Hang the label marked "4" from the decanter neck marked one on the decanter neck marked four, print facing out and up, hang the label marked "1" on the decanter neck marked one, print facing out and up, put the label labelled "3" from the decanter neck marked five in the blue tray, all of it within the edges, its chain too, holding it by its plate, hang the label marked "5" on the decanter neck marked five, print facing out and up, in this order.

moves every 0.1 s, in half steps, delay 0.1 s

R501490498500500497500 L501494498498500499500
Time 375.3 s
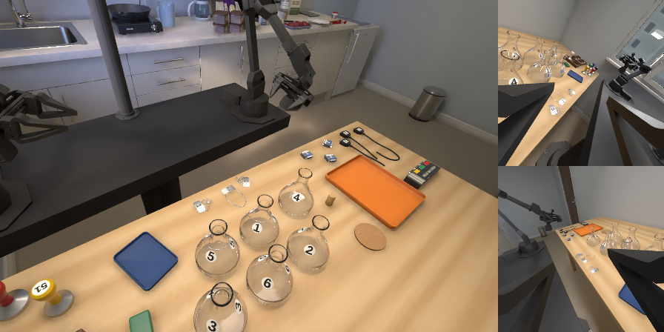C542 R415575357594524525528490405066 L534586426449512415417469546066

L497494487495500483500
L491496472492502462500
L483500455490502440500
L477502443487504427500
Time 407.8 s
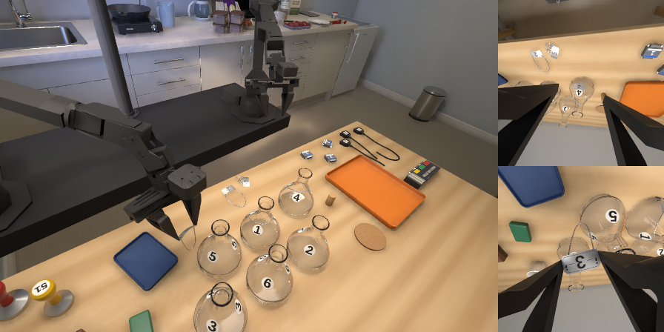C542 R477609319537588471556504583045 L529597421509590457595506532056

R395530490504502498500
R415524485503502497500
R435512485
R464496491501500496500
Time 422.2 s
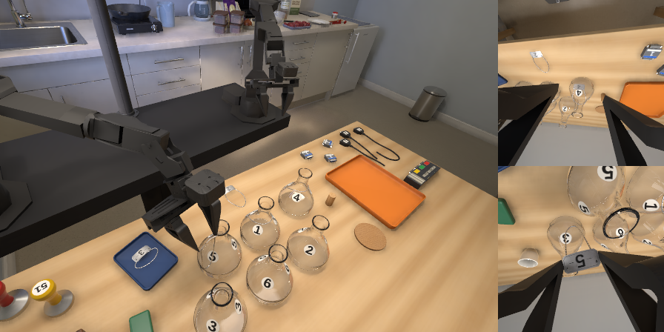C542 R493606311543582463562503578044 L529597421509590457595506532056

R558476555
R538476542
R522476520
hold
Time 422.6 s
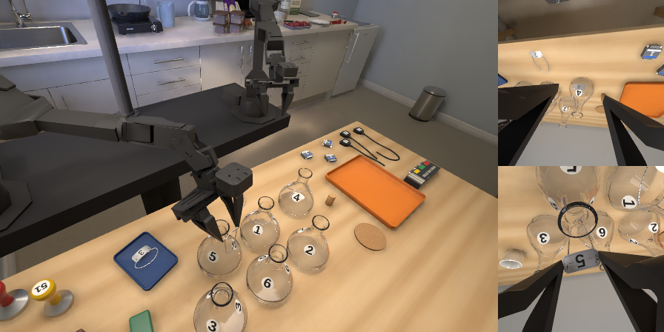C542 R502606318544582463562502579044 L529597421509590457595506532056

hold
hold
hold
hold
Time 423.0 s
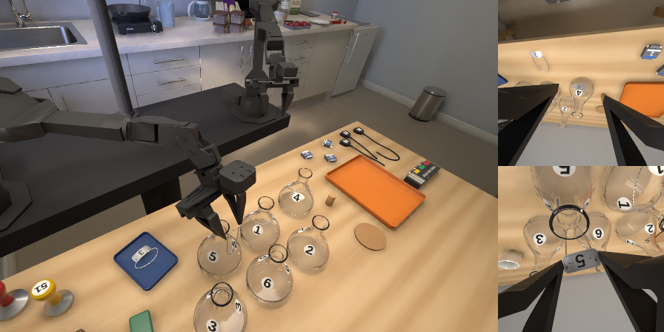C542 R503606319544582463562502578044 L529597421509590457595506532056

hold
R503474500
R490462510502502494500
R474452520504504495500
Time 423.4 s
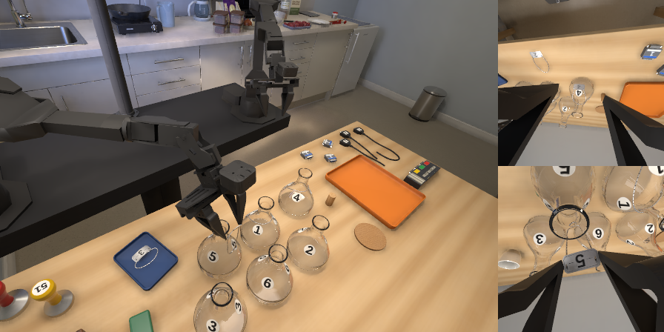C542 R503606319544582463562502578044 L529597421509590457595506532056

R459446534507502495500
R452434549508500493500
R450440555507498495500
R449456554507500498500
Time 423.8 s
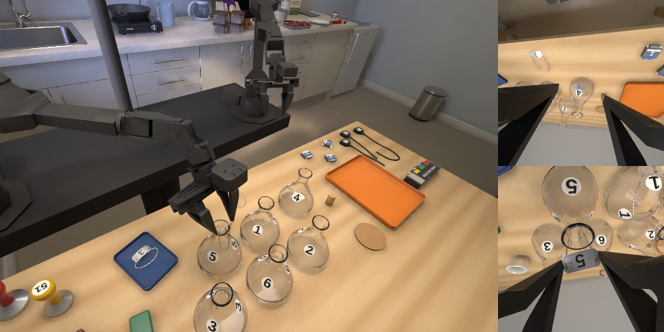C542 R498606322541584465564501577044 L529597421509590457595506532056

R451482548510502503500
R457510540512506507500
R474538525515512510500
R493556512517516511500
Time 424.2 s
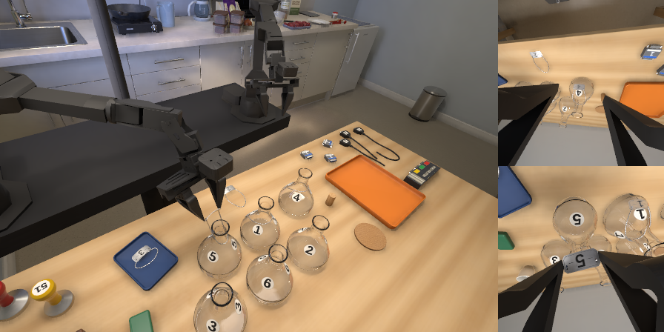C542 R490609330536588469564501576044 L529597421509590457595506532056

R505574504519518515500
R510582500516518515500
R507568495512514510500
R503556497509510505500
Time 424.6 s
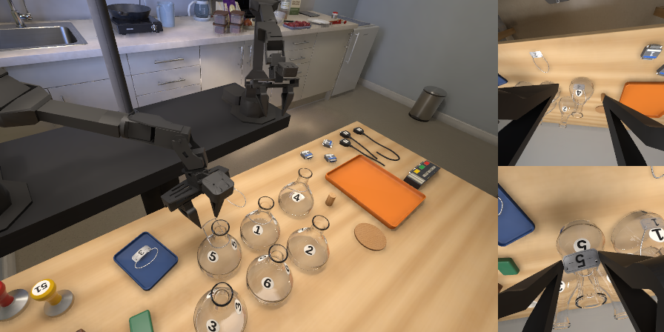C542 R488622332525593474571501571044 L529597421509590457595506532056

R503542500504504501500
R503534503
R502522501500500497500
R502508501
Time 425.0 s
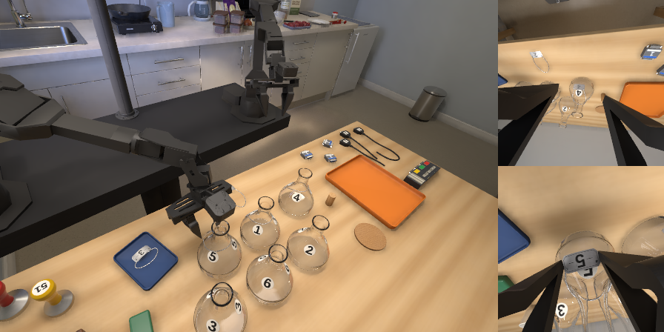C542 R488632332520595477574501568044 L529597421509590457595506532056

hold
hold
hold
R504488501500500497512
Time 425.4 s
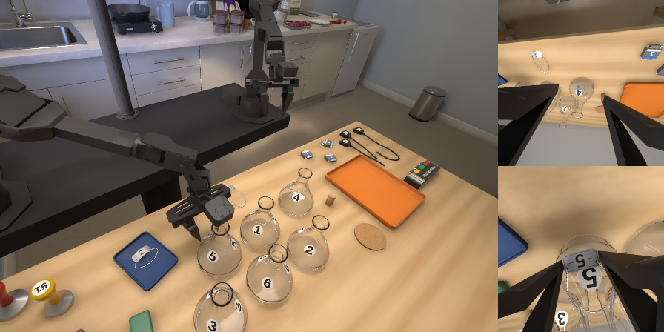C542 R488634332520595477574501568044 L529597421509590457595506532056

hold
hold
hold
R504482501
R501454508501500496500
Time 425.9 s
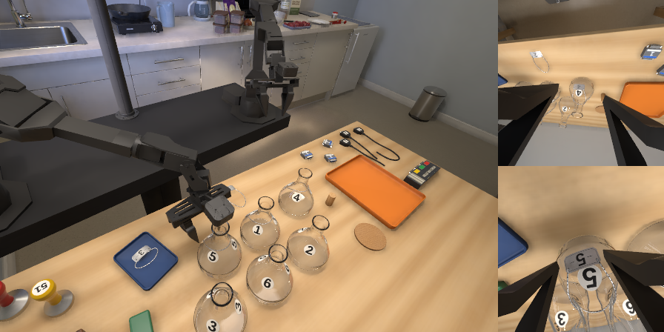C542 R488634332520595477574501568056 L529597421509590457595506532056

R497422513502500494500
R495386522502500491500
R496354527
R494342529501498486500
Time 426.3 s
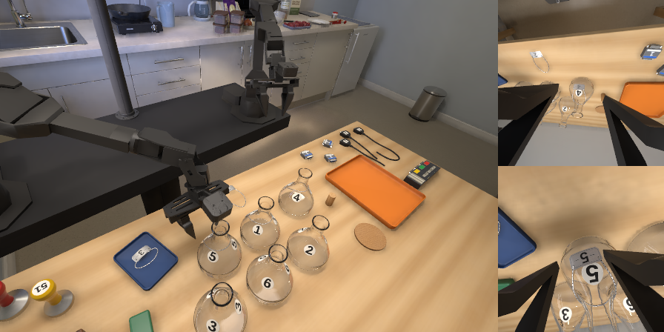C542 R486629333518596477574502567056 L529597421509590457595506532056

R491346526
R490358522
R490372518
R494398513
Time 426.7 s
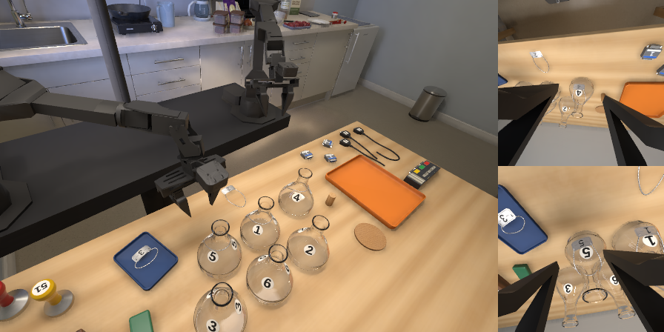C542 R483613337519596477574501568056 L529597421509590457595506532056

R500422510
hold
hold
hold
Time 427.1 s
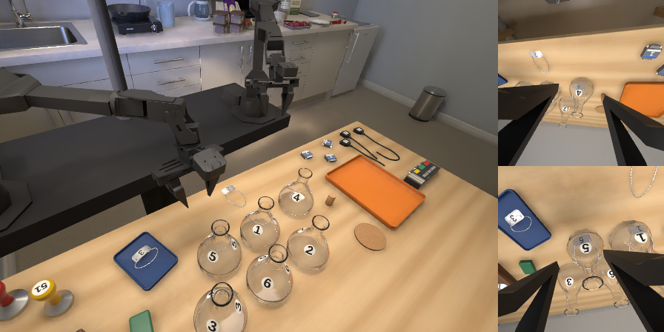C542 R482608338519595477574501567056 L529597421509590457595506532056

hold
hold
hold
hold
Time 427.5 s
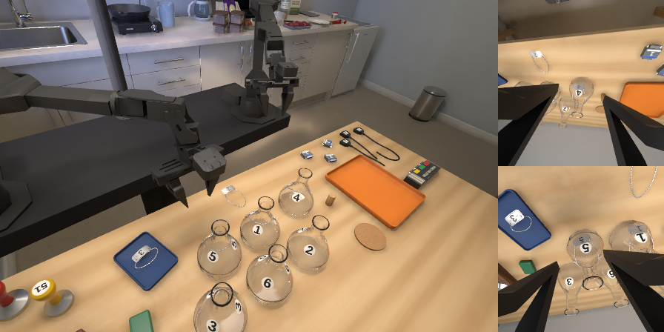C542 R482608338519595477574501567056 L529597421509590457595506532056

hold
hold
hold
hold
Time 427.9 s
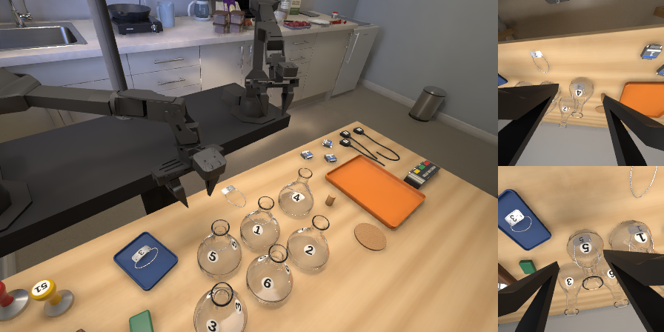C542 R482608338519595477574501567056 L529597421509590457595506532056

done
